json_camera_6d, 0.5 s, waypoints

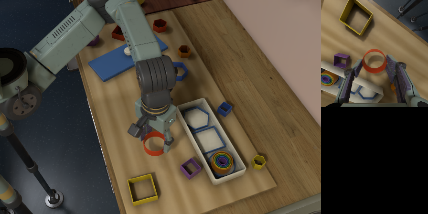R -12 83 868, -1 60 80, -78 -50 37, 61. Base. Camera 1727, 1 -60 -80
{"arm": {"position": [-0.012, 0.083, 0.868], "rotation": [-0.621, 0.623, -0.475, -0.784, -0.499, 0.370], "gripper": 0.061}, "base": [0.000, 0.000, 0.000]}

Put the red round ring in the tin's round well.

{"arm": {"position": [0.088, 0.091, 0.839], "rotation": [-0.621, 0.624, -0.475, -0.784, -0.499, 0.369], "gripper": 0.058}, "base": [0.000, 0.000, 0.000]}
